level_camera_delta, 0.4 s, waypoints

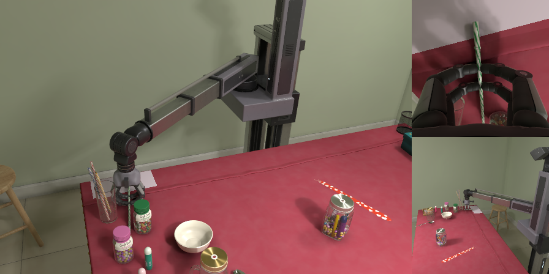R -255 897 1063, 0 100 -1, 99 0 15, 2, tips 18 -11 130, 18 7 130, -18 8 130, -18 -9 131. Camera 1648, 1 50 87, 100 -3 0

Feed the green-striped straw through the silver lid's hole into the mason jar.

R500455500500500500498t500503498i500495497m500494497r500507496
